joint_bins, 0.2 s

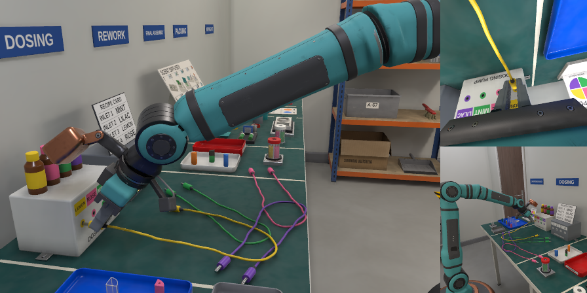R joints 21 3 110 -14 31 22, 737 -284 68, 50 -32 -80, 54 84 0, 13. Camera 758 396 422, -35 -89 -31, -93 37 -1

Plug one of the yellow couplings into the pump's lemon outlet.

129 132 124 129 129 127 1
